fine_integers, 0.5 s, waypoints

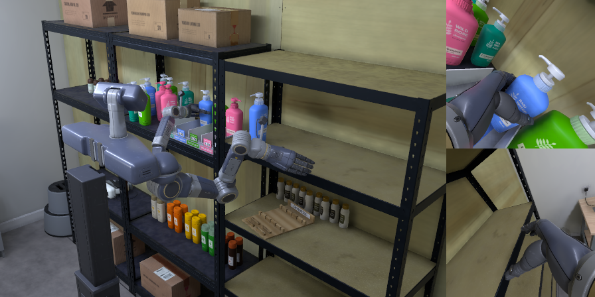R 503 -478 489, 88 4 -48, 4 -100 0, 96, tips 15 -12 123, 21 106 124, 4 106 126, -12 106 122, -28 105 102. L 765 356 441, 85 -47 -23, -48 -88 2, 80, tips 14 2 125, 20 -93 126, 4 -95 125, -13 -95 122, -28 -93 108. Base. Camera -738 -1423 1139, 63 69 -37, 74 -67 0
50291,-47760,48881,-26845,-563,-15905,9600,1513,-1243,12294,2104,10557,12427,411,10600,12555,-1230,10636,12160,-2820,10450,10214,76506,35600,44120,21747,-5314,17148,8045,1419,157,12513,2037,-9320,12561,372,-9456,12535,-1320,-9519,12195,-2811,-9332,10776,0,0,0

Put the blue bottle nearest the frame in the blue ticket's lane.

50222,-47831,48889,-26830,-552,-15908,9600,1523,-1206,12288,2102,10610,12430,368,10616,12552,-1274,10686,12155,-2788,10512,10148,76400,35545,44283,21748,-5311,17148,9600,1163,1536,12107,2034,-10266,12412,371,-11313,12288,-1371,-11166,11851,-2811,-10332,10276,-2,-3,2
